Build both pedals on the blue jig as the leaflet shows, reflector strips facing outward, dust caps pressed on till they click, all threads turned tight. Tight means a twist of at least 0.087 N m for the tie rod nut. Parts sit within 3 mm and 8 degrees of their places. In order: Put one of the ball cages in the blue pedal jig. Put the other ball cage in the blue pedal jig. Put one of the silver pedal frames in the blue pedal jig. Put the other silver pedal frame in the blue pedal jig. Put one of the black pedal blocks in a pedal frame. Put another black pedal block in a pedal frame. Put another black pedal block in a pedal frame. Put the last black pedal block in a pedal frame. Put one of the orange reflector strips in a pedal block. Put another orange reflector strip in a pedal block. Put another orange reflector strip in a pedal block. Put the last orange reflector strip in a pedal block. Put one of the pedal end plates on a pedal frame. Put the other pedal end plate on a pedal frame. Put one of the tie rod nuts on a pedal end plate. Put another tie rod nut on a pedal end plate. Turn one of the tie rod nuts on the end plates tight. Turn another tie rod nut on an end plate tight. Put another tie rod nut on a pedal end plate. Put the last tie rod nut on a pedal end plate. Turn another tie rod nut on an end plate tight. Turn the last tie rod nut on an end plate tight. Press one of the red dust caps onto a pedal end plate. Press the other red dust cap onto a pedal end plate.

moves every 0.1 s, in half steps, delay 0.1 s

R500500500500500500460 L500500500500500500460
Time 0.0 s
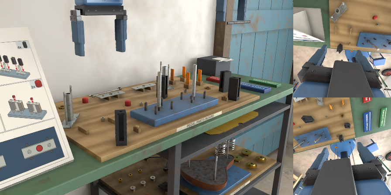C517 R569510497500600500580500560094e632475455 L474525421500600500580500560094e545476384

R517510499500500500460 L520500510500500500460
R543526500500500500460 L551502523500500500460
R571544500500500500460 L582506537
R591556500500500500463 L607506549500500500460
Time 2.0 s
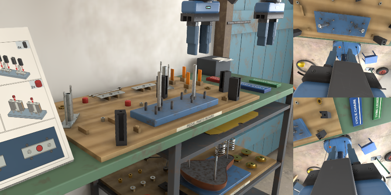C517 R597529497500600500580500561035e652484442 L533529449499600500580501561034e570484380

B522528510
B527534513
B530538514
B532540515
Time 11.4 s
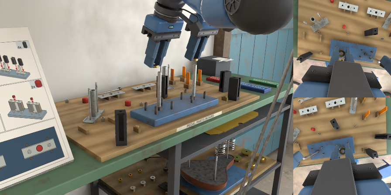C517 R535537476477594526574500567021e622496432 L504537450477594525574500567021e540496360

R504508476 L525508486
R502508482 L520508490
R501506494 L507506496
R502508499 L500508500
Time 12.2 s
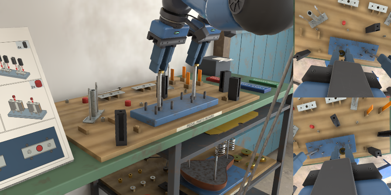C517 R535541473477594526574500567021e624496432 L508541448477594525574500567021e540496356

L500502500
hold
hold
R500524500 L500522500
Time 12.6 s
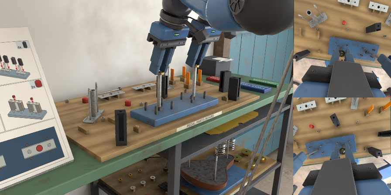C517 R535541473477594526574500567021e624496432 L508541448477594525574500567021e540496356

R500546500 L502546499
R500554500502500503500 L501554497504500502500
R502552499507500507500 L500552500509500506500
R502552499517500515500 L500552500518498517500
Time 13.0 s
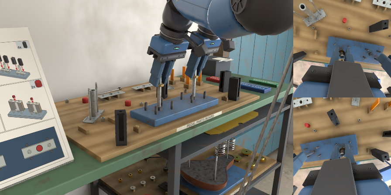C517 R535551473475593527574500567021e625496431 L508551448476593527574500567021e541496355

R502548499524500522500 L502548499524500522500
R502544496521500517500 L503544498521502517500
R501538497512500511507 L503538498512500511507
R500524500 L502524499505500504500
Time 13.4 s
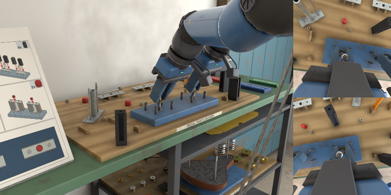C517 R536562473464584540574499567021e632495430 L508562448464584540574500567021e541495348

L500508500
hold
hold
hold
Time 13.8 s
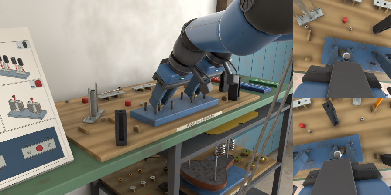C517 R536564473463584541574500567028e632495430 L508564448463584541574500567028e541495347

hold
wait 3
L498498501
hold
hold
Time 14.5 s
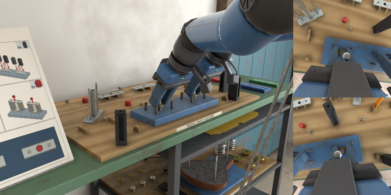C517 R536564473463584541574500567028e632495430 L508563448463584541574500567028e541495347

hold
R498462501 L500468500
R498424501 L500432500
R499402503 L499408498
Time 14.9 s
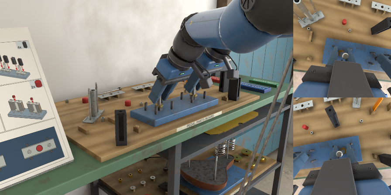C517 R535558473463584540574500567028e633495430 L508558448463584541574500567028e542495347

R498394508499500498504 L499400498
R491408530495504496500 L500412500
R481434558489508490500 L493434500497502499504
R471464588481514481500 L471458502491514494500
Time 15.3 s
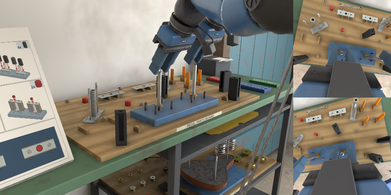C517 R534538478466586539575501566032e631495429 L508539448464584541575500567028e542495345

R466484606474518479500 L446476502483530489500
R466496608472518480500 L425490501474544486500
R467500603474518481500 L413498499469552485500
R468502602474518481500 L405502497464558485500
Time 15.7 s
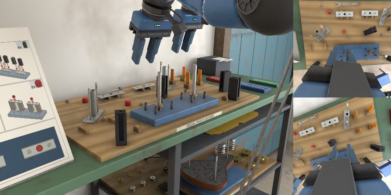C517 R527535500483595525583501556032e606495441 L495534448481592535589501546032e542496354

R467502603472518483500 L397502493462560489500
R468504595474516486500 L401500491462560493500
R473510582478514488500 L411502491463558498500
R480520561483510492500 L429504494468546502500
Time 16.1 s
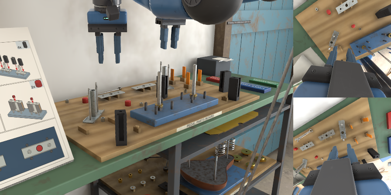C517 R520536522497600506590500544032e584483463 L473535446500599512600500502032e526494377

R490528533 L452508496481526503500
R499526510499502498500 L473518496492510503500
R502514499 L491528497
L499528498501500502500
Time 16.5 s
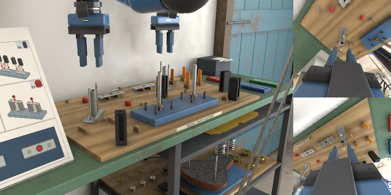C517 R518541528501600500591500541032e575473474 L464539445500600500599500484032e516490386

L502516499
hold
hold
hold
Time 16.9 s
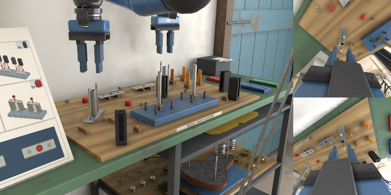C517 R517541528500600500591500541032e575474474 L464541445500600500599500484032e517490386

R500502500 L500502500
R502514499e502518499 L500514500e500516500
R500528500e502534499 L500530500e500532500
R500534500e502540499 L502534499e500538500
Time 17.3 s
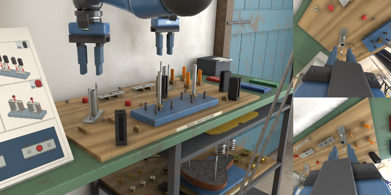C517 R518544528500600500591500541032e575475474 L464544445500600500599500484032e517491386

R498524501e500528500 L500524500e500528500
R500512500
hold
hold
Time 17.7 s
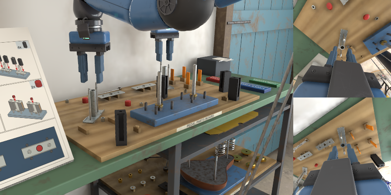C517 R517548528500600500591500541032e575481474 L464548446500600500599500484032e517497386

hold
L500502500
R500506500 L500508500
R500530500 L500530500
